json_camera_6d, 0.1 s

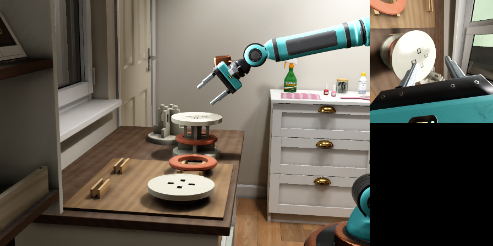R 81 -106 1828, -76 62 20, -65 -74 -21, 66. Camera 515, 1 -98 -21
{"arm": {"position": [0.081, -0.106, 1.828], "rotation": [-0.019, 0.284, -0.959, -0.646, -0.735, -0.205], "gripper": 0.066}}

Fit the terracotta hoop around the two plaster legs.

{"arm": {"position": [0.103, -0.089, 1.783], "rotation": [0.012, 0.224, -0.975, -0.499, -0.843, -0.200], "gripper": 0.066}}
